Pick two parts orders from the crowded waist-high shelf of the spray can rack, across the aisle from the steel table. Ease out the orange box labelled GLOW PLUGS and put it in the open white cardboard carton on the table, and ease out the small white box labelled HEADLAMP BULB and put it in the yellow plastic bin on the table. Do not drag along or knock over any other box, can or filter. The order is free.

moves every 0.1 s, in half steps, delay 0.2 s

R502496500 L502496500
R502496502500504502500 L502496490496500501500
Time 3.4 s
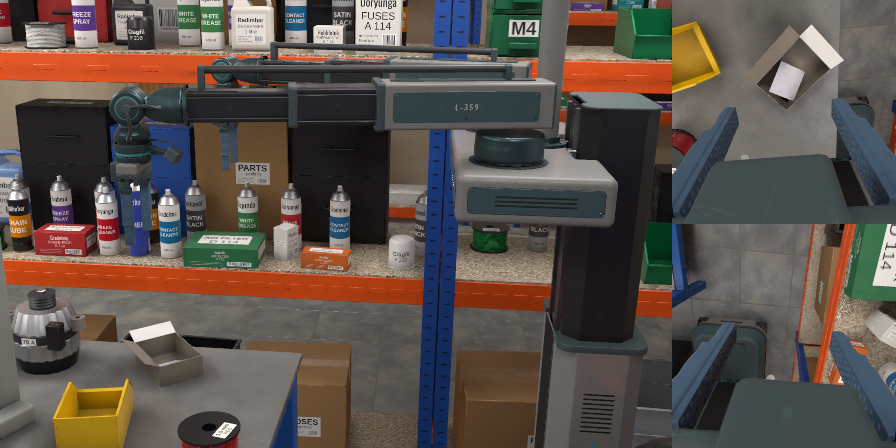C517 R430620759500600501512499599080e455557752 L406620609500600500511500599080e432557611

R503496505501512504500 L503496476490500500500
R504496509502522509500 L510494461482498500500
R503496513502530511500 L517492448475498501500
R503494515504534511500 L527488442473498502500
R503494515506534511500 L535484440471498502500
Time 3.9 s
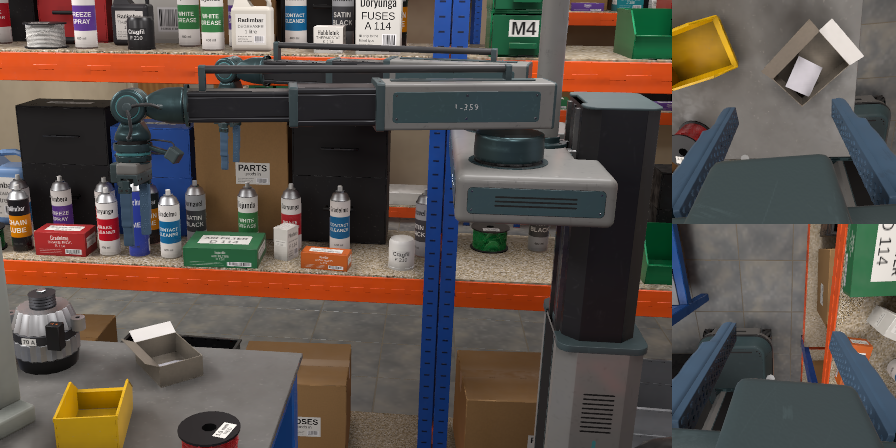C517 R430620761495600502527499596080e458557752 L407620601500599488510512599080e433557611

R503494515506534511500 L546482440471496502500
R504492517506534511500 L553478444471496502500
R504492517506534511500 L559474445471498500500
R505492515508534512500 L565472447471498500500
R504492517508532510500 L568468449471498502500
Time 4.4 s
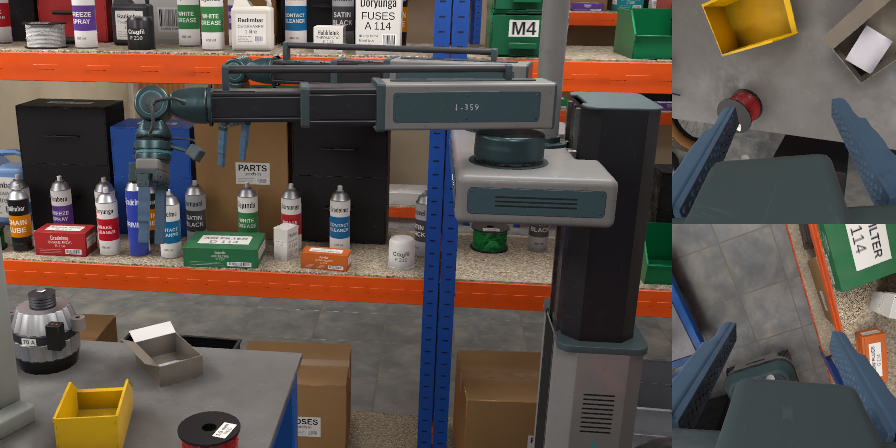C517 R431619765486599510556499583080e464557752 L420616586499593462508538592080e446557612

R504490517509534508500 L572466450471498502500
R504490517510534508500 L576462453471498500500
R505490515510534508500 L580460452471496500500
R506488518510534508500 L579458456471496502500
R508488518511534506500 L579454458471498502500
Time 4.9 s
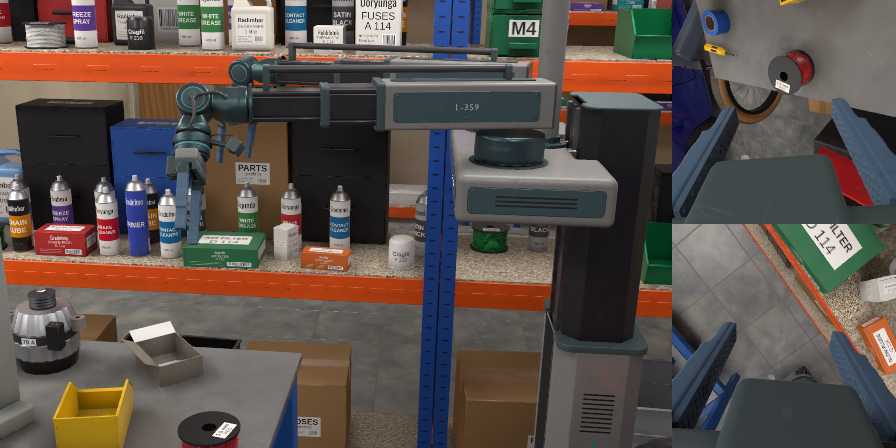C517 R431618770483596523579499561080e466557748 L439607573500579439506561579080e465557613

R508488518511534506500 L578452460471498500500
R506488518511534506500 L578450462471496500500
R506486518511532504500 L575448465471496500500
R509486516512532503500 L570446468471498500500
R511486517512534503500 L566444469471498502500
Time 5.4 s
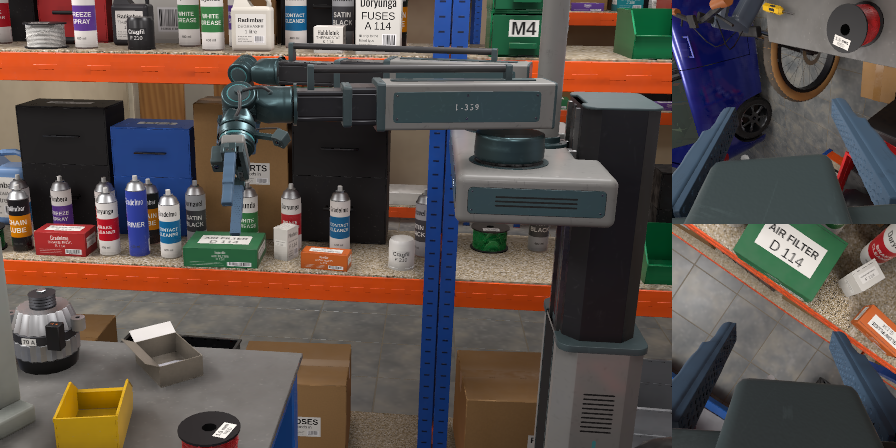C517 R432615775487592537594500534080e465557745 L460596563501560420504580560080e484557614

R510484519514534503500 L564442471471498502500
R508484518514534501500 L557440473471496500500
R509484516512534501500 L548440478471496500500
R511484517513534499500 L539438480471498502500
R513482517513534499500 L532436482471498502500
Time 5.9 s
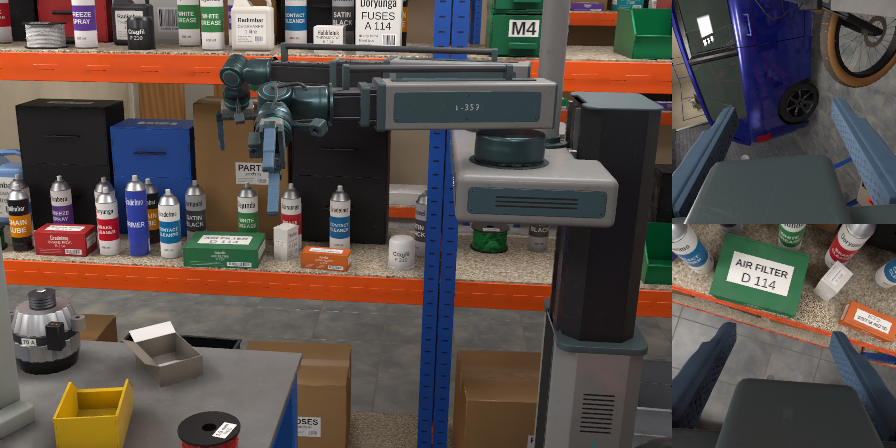C517 R434612779497587549600500505080e461557743 L474583556503540408502592540080e497557615

R511482515513534499500 L524436485471496502500
R511482515513534497500 L515436487471496500500
R513480515513534497500 L510434490471498500500
R513480515513534497500 L510434494471498502500
R512482513511530496500 L509438498473498502500
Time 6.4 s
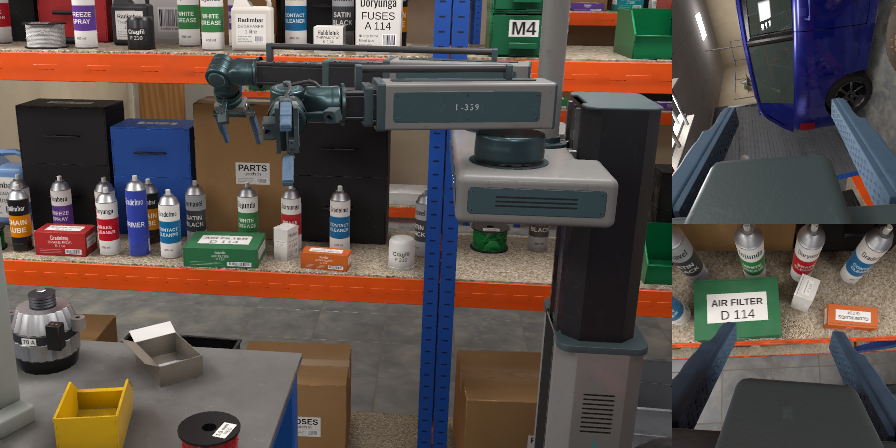C517 R437608784518580557596500471080e451557743 L480565552505512401501599512080e503557616

R510484510510526494500 L506446499475498501500
R509486508507522495500 L506458499482498500500
R507488506505514497500 L506470499487498501500
R505490503502508498500 L504478501
L504488501498500500500
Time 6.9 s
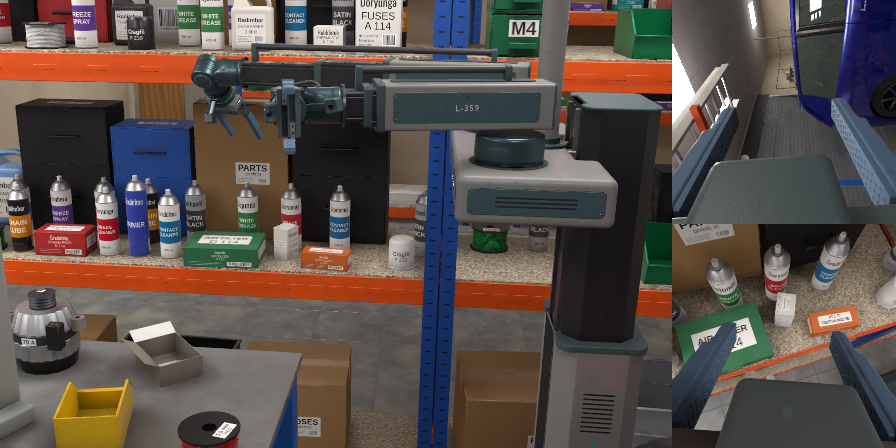C517 R438605787533574558587500450080e443558745 L481553552507492401500600492080e503558616

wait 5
L504498499
hold
L504496499
hold
hold
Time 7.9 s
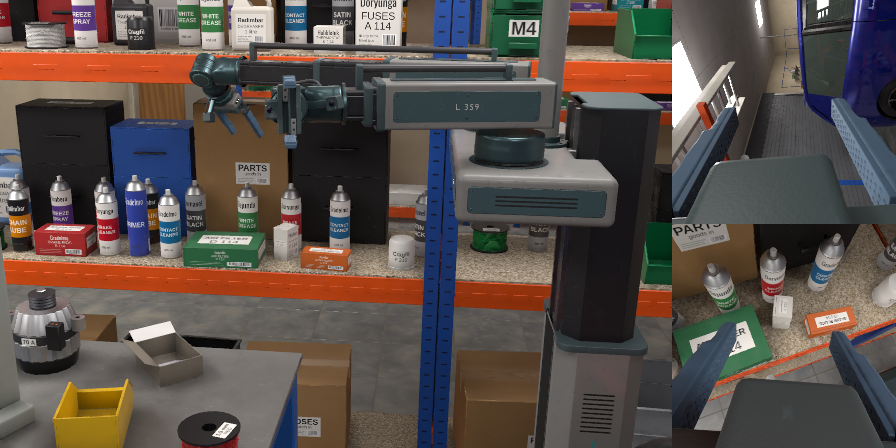C517 R439604787534574558586500449080e442557746 L482552552507491401501600491080e503557616

R504498501 L502498498500500500500
R504502501 L502502498
R502510500e498512500 L502510500e498512500
R502518498e498520500 L502518500e498520500
R502524498e498528500 L502524500e500528500
R502532498e500534500 L504532499e500534500
R502538500e500540502 L504540499e500540500
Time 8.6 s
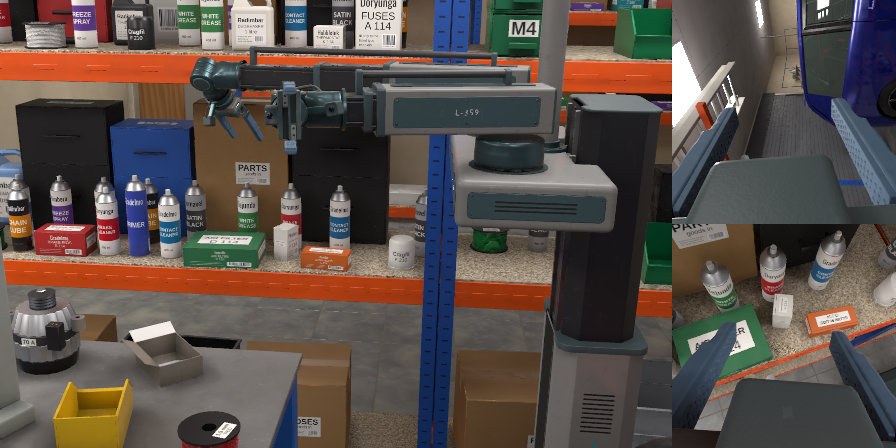C517 R439607787534574558586500449080e442560746 L482555552507491401501600491080e503560616

R502546500e501544504 L502546498e500544500
R502552500e503544507 L502552500e498544500
R502552500e503544505 L502552500e500544500
R502550498e502544502 L504548501e500544500
R502550498e502544502 L504548499e500544500
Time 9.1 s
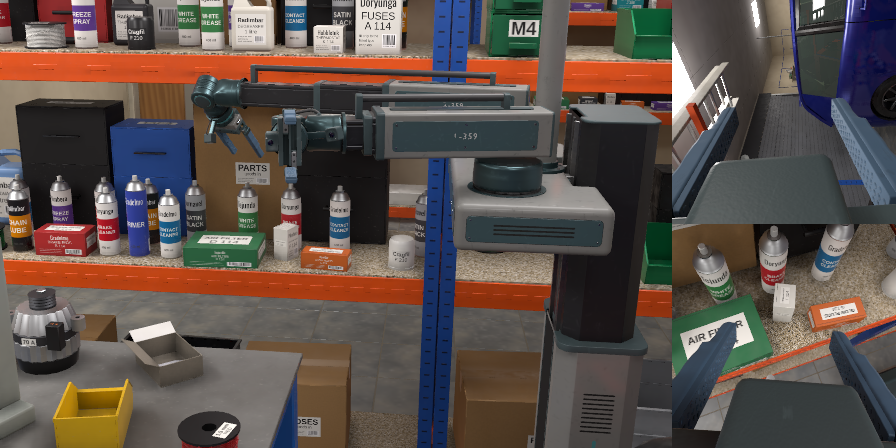C517 R439619787534575557586500449080e442571746 L482568552507492401501600492080e503571616

R502550498e502544502 L502548498e498544500
R502550500e502544502 L502548498e498544500
R502548500e500544502 L502546500e498544500
R502548498e500544500 L502546500e498544500
R502548498e500544500 L502546500e498544500
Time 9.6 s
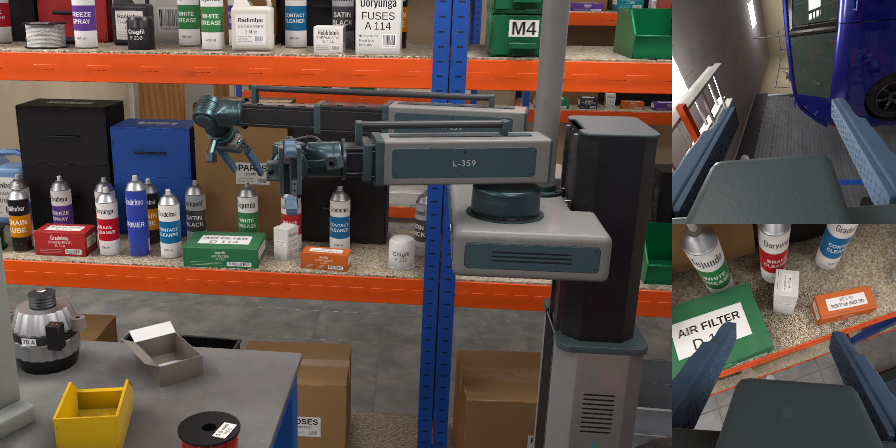C517 R439632787533576556586500449080e443583746 L482580552507493400501600493080e503583616

R502548498e500544502 L502546498e500544500
R502548500e500544502 L502546498e500544500
R502550500e500544502 L502548498e500544500
R502550500e502544502 L502548500e500544500
R502550498e502544502 L504548501e500544500
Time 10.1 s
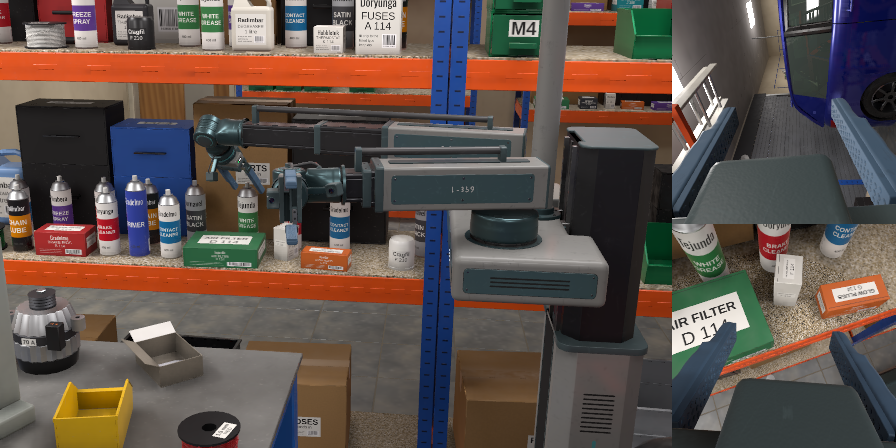C517 R439646787533576556586500449080e443598746 L482594552507493400501600493080e503598616

R502548498e500544502 L504548501e500544500
R502548498e500544502 L502546498e500544500
R502548500e500544502 L502546498e498544500
R502548500e500544502 L502546500e498544500
R502548500e500544502 L502546500e498544500
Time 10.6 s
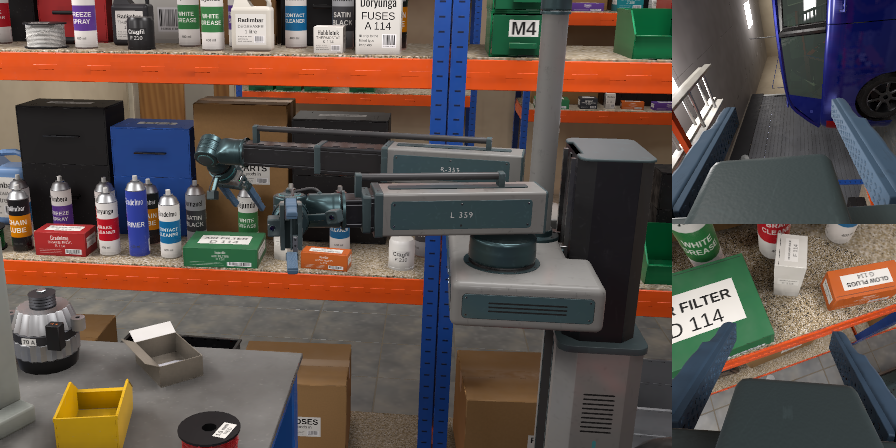C517 R439658787533575556586500449080e443611746 L482607552507493400501600493080e503611616

R502550500e500544502 L502548500e498544500
R502550498e500544502 L502548498e500544500
R502548498e500544500 L502546498e500544500
R502546498e500544500 L502544498e500544500
R502548500e500544502 L502546500e500544500
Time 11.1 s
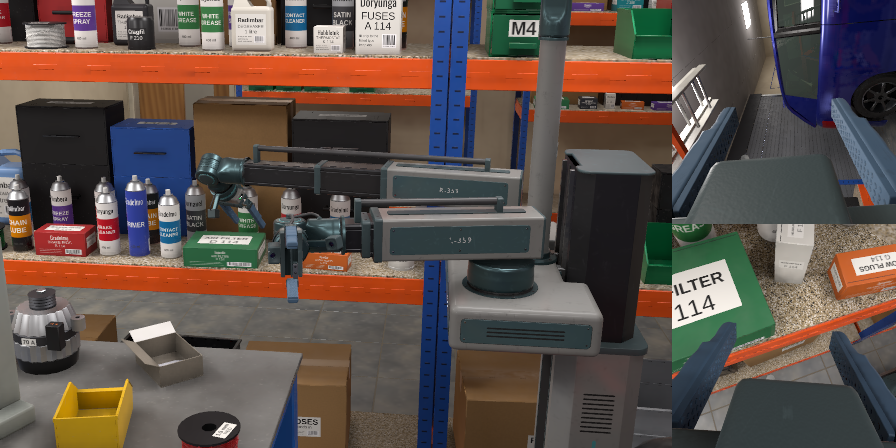C517 R439671787533576556586500449080e443623746 L482619552507493400501600493080e503623616

R502548500e500544502 L502548500e500544500
R502546500e498544502 L502544500e500544500
R502540498e497544497 L502538498e500544500
R500532498e495540497 L502530498e500540500
R500522500e496528499 L502522500e500528500
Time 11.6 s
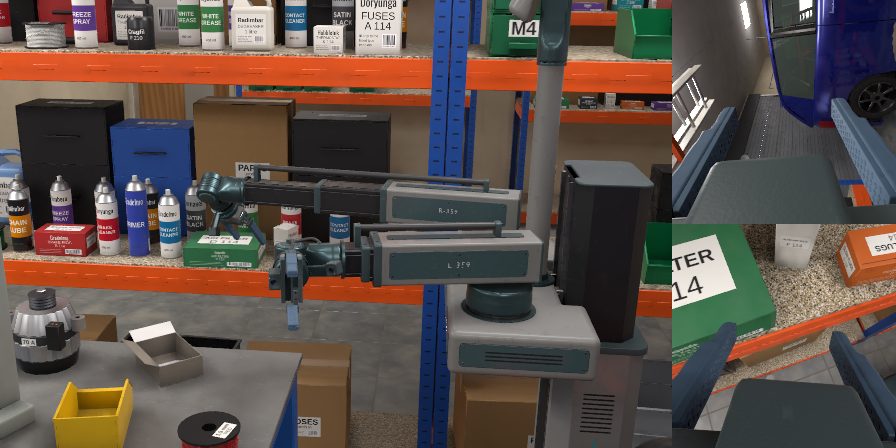C517 R439683787534575557586500449080e443636746 L482631552507492401501600492080e503636616

R502512500e498514502 L502512500e500514500
hold
hold
hold
hold
R511498515500500500487
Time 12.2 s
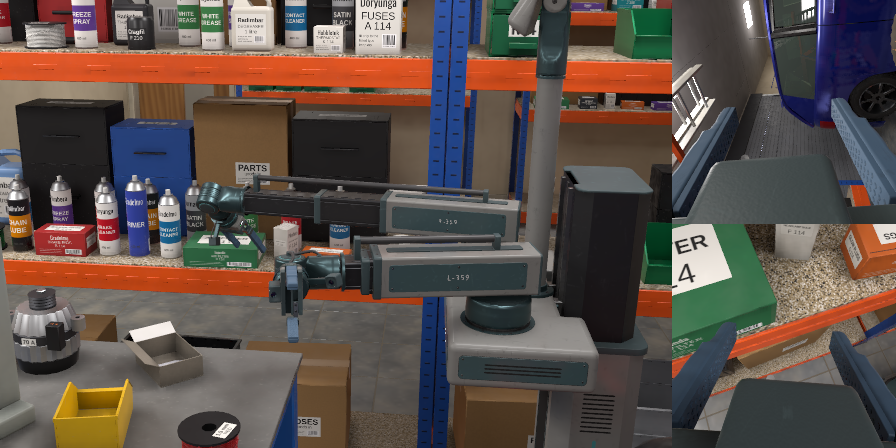C517 R439687787534574558586500449080e442640746 L482634552507491401501600491080e503640616

R524498530
R537498547 L504498501
R543496554
R546496561
R546498561500502500500
R546498561
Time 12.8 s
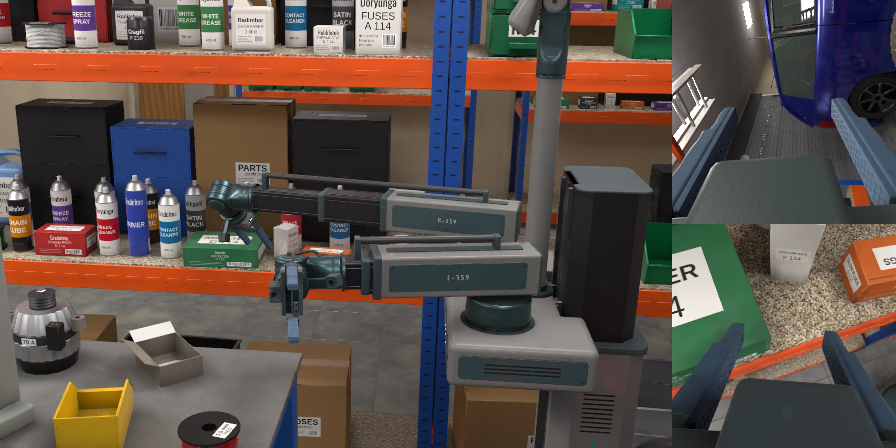C517 R445687796534574557586500449067e448640754 L482635552507491401501600491080e503640616

R546496561
R546496561
R544496561
R539496556
R531496546
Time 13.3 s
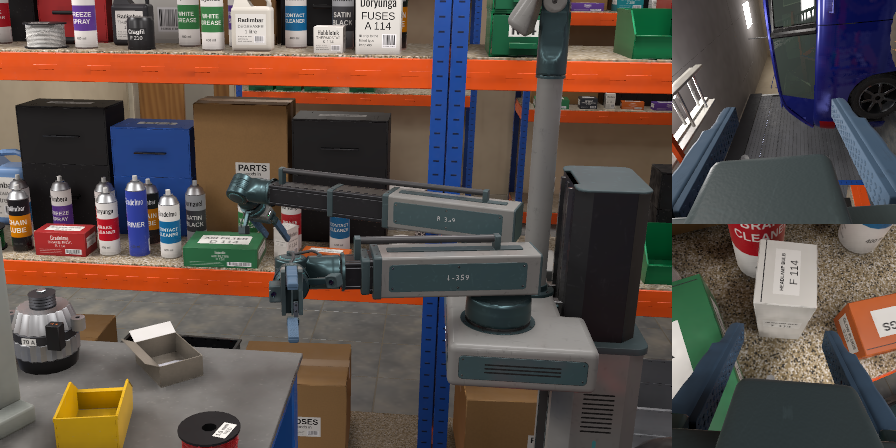C517 R458687815535574557585500448067e461640771 L482635552507491401501600491080e503640616

R523496534
R516496522
R508496510
hold
hold
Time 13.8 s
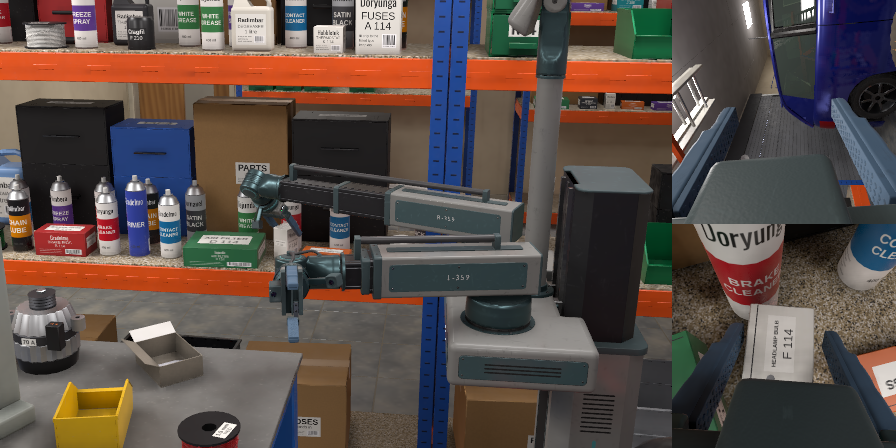C517 R464687825535574557586500448067e465640778 L482634552507491401501600491080e503640616

hold
R502498500
R502498500500500500496
hold
hold
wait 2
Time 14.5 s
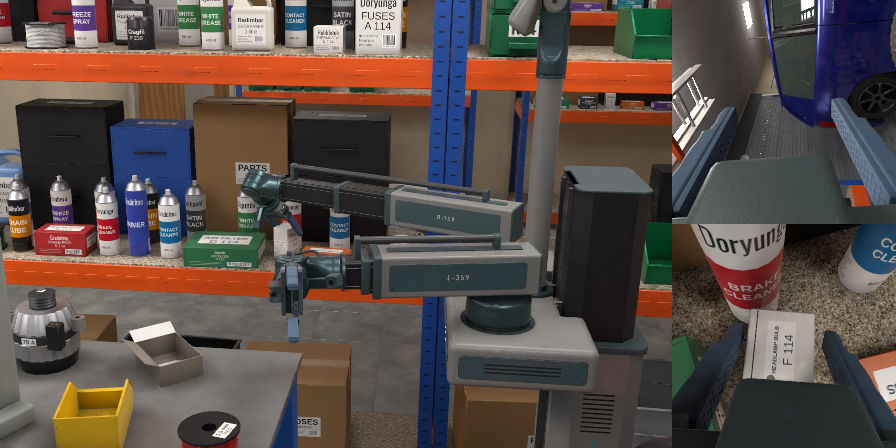C517 R464687825535574557586500448067e465640778 L482635552507491401501600491080e503640616

R502496498500500500496
hold
R502496498500500500496
hold
R502498500500500500496
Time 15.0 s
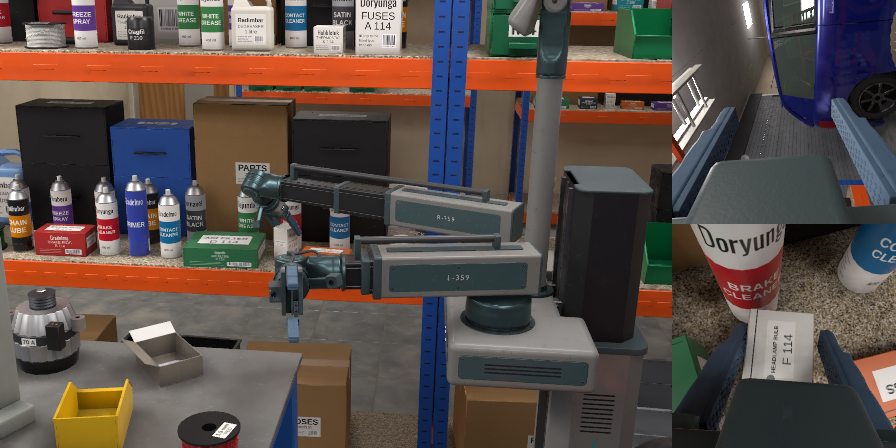C517 R464687825535574557586500448055e465640778 L482635552507491401501600491080e503640616

hold
R502498498502500500496
hold
R502498498500500500496
hold
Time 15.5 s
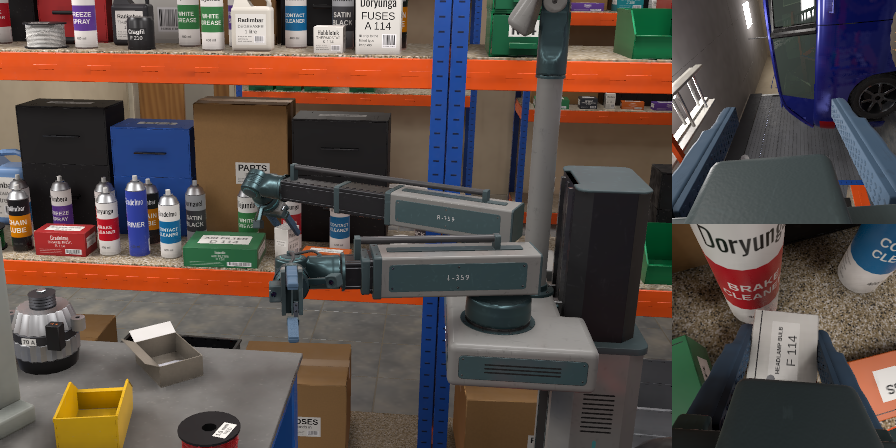C517 R464687825535574557586500448049e465640778 L482635552507491401501600491080e503640616

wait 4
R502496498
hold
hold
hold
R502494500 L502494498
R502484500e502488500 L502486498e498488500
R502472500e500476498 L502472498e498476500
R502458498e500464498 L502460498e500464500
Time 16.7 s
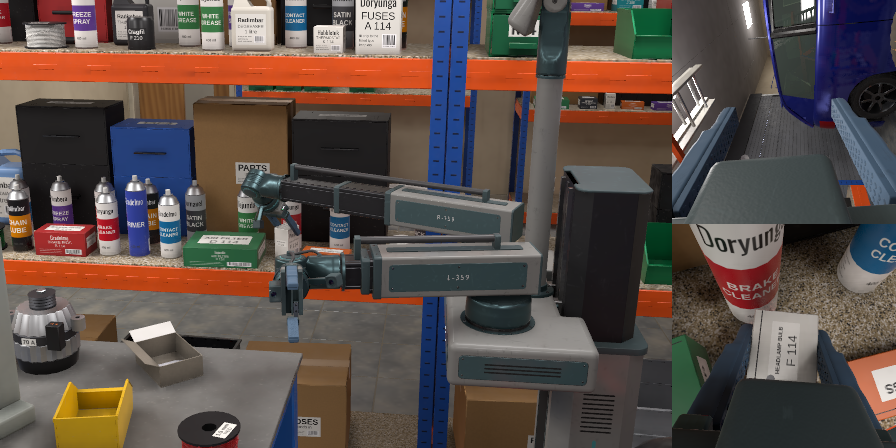C517 R465686825535574557585500448049e465639778 L482634552507491401501600491080e503639616

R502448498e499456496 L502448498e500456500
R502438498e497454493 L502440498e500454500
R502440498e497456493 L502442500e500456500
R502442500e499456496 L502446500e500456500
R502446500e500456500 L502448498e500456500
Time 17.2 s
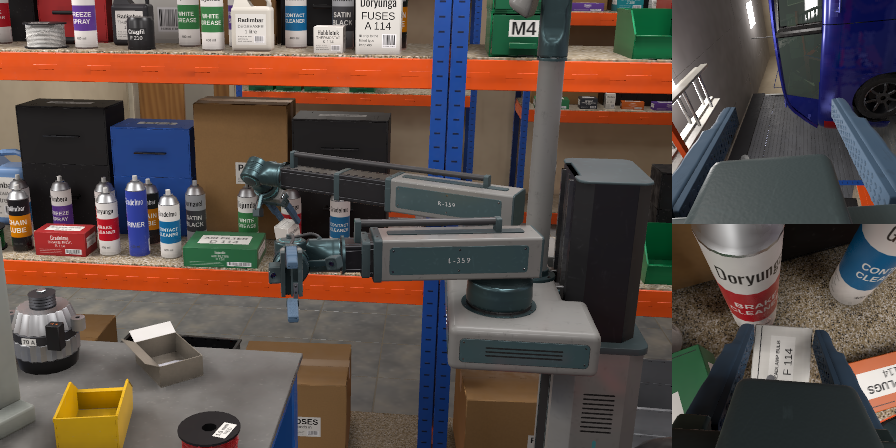C517 R465675825536573558586500448050e465627777 L482622552507490401501599490080e503627616

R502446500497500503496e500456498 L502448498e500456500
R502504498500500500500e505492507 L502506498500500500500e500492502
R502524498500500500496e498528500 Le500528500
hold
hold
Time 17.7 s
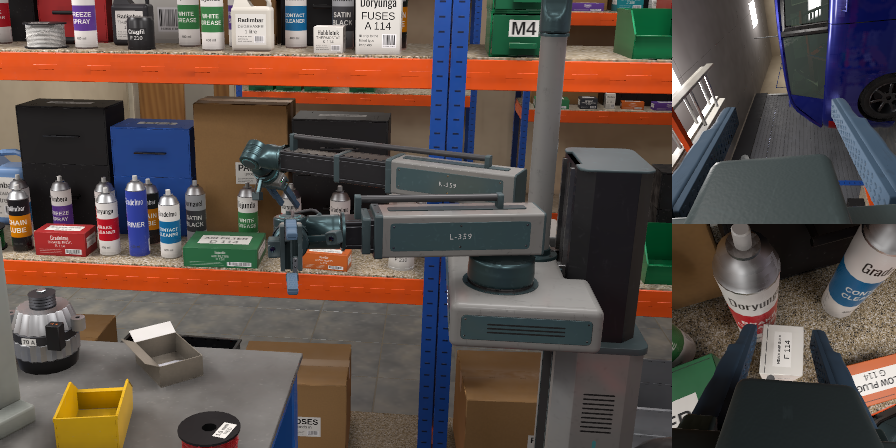C517 R465666825535574557586500448046e465620778 L482614552507491401501600491080e503620616

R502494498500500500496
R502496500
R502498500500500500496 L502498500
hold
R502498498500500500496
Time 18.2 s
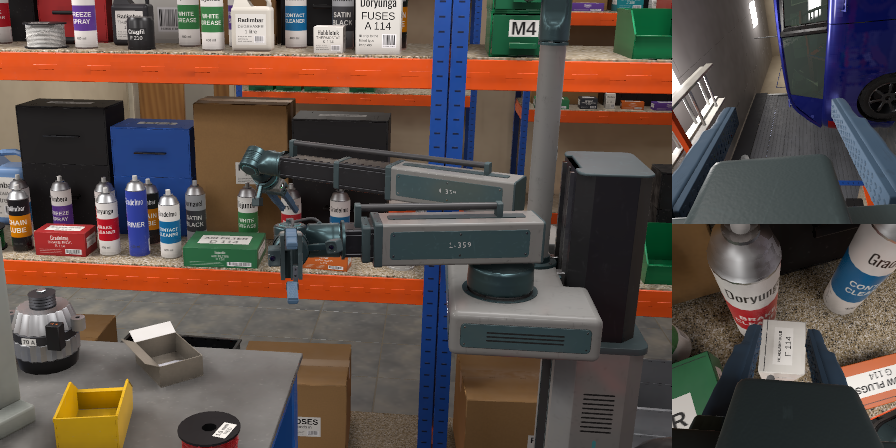C517 R464669825536573558586500448038e465623777 L482617552507490401501599490080e503623616

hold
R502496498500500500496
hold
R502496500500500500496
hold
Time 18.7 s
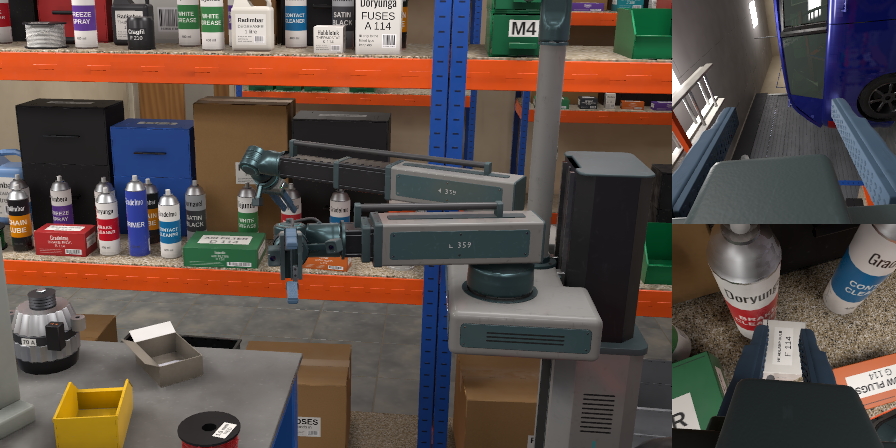C517 R465669825536573558586499448026e465623777 L482617552507490401501599490080e503623616

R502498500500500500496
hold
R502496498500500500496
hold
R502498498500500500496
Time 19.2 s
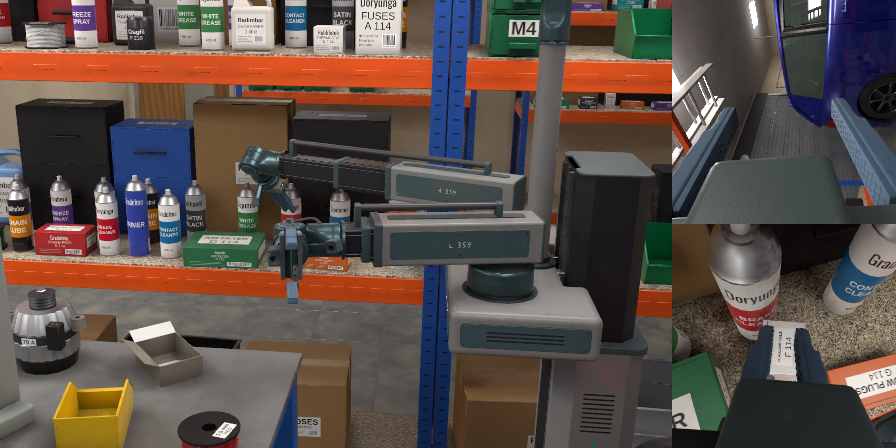C517 R465669825536573558586499448018e465623777 L482617552507490401501599490080e503623616

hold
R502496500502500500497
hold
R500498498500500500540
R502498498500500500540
